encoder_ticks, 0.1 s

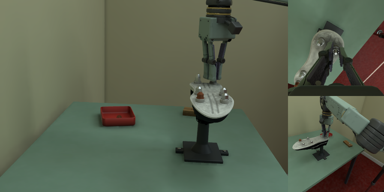R joints -72 114 75 100 63 99 -133, 672 126 219, 0 0 -100, -99 -16 0, 13. Torso joints 617. Base. Camera 1123 998 399, -27 -93 -25, -96 28 3
1234,3351,2904,3185,2765,3175,535,13,617,0,0,2048

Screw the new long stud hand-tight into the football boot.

1240,3338,2897,3182,2776,3186,616,0,617,0,0,2048
